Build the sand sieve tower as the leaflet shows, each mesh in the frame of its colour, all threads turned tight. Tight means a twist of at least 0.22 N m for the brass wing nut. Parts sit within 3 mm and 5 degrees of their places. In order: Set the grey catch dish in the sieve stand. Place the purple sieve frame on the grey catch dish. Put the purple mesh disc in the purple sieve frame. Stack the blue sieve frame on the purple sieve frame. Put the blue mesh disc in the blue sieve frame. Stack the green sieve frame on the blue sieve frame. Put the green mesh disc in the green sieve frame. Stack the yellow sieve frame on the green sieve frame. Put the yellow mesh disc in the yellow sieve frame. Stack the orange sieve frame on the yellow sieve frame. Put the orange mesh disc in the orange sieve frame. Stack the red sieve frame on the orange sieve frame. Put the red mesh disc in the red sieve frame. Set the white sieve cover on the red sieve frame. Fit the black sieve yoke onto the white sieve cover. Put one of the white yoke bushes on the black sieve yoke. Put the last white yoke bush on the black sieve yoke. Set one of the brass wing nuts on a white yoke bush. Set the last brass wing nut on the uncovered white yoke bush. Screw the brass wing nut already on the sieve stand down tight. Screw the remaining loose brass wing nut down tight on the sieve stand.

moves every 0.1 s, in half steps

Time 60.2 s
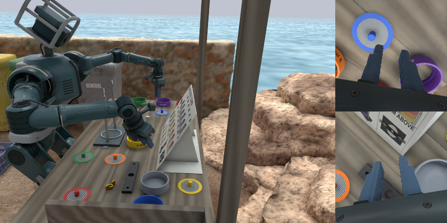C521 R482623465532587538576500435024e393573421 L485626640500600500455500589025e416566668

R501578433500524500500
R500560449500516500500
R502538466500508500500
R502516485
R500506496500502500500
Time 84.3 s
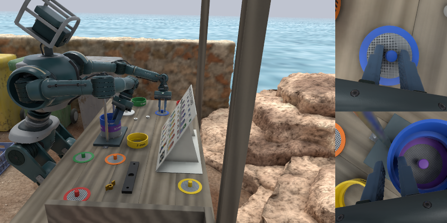C521 R435628535463587466433500574021e439565482 L493647632498587451400500505019e421584663

hold
hold
hold
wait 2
R500484500 L500484500
R501466498 L499466497500504500500
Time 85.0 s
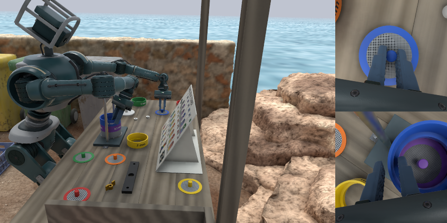C521 R435626535463587466433500574021e438565481 L493645632497587451400500505015e421583663

R505438491501510498500e490458485 L493440489500516500500e505470499
R511418478501520498500e482432468 L485426475500532500500
R521420445502532497500e471432436 L473424444498548499500
R525440412502536497514e462456405 L460436415497560501500
R510474387501528498500e456486390 L452448394499564502500
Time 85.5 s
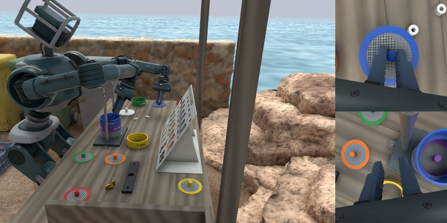C521 R439610524459588475449500586023e433551469 L487630621482587453407500536015e424576661

R483504380499514502500e450506389 L448454389500562500500
R453538392498504503500e450520400 L447460386500558500500
R430560411498500503500e450526412 L447466386499556502500
R414576434498498503500 L444470383499554502500
R408580452 L444476383497550501500
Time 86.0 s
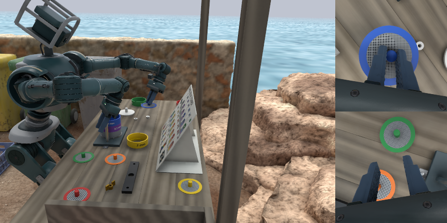C521 R423622498456587477454500589035e420556444 L472619588460587471442500581015e433572650

R409576469 L442480383497548501500
R419568479 L435482386499548502500
R440550487 L426484390500546500500e533488426
R464530494 L418486395498544499500e528486426
R482514499 L408488405497540501500
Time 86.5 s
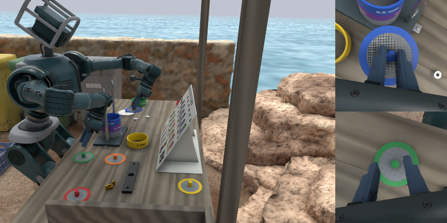C521 R407635493456587477454500589035e415565436 L453615559451587490481500598015e442570631

R496504500 L398490418499538502500
L395492437499532502500
L398494455500524500500
L422496474499516502500
L450498486499510502500
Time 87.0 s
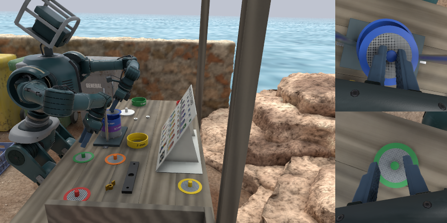C521 R407636493456587477454500589035e415565436 L430614547450587502503500600015e445569619

L477500496
hold
L500500500
Le500494500
hold
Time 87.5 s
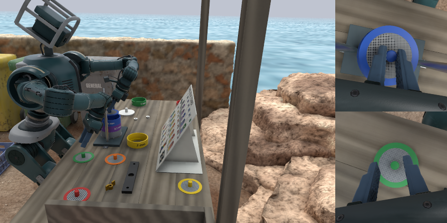C521 R407635493456587477454500589035e415565436 L427613546450586502505500600015e445569619

hold
L503512499
L504522498
L503528499
L501530498
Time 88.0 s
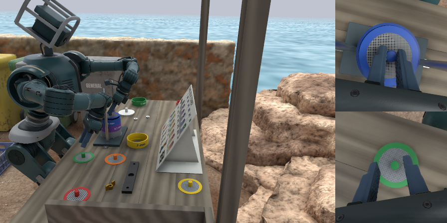C521 R407636493456587477454500589035e415565436 L428617546450586502505500600015e445571619

L500536500
L500540500
L500534500
L500520500500500500514
L500508500
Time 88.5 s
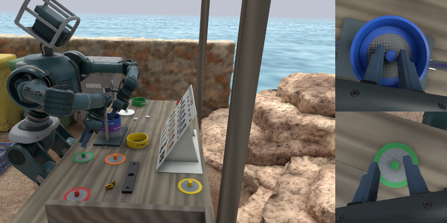C521 R407636493456587477454500589035e415565436 L428626545450586502505500600025e445576618

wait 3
L500500500
hold
hold
R513500498 L500486500
R530498497 L502468501
R558494497e510490511 L509442508500498496500
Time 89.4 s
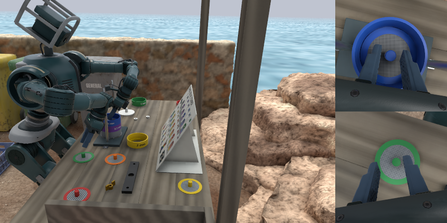C521 R410635493456587477454500589035e415565436 L428623546450586502505500600029e445574618

R582492496e518488520 L523424521500494493500e494450522
R596490495 L547432549500488488500e487450553
R595490494 L569454579499486486496e479468578
R570492496 L574482603501486487500e470484592
R543496498500500500500 L566500612501488487500e464494591
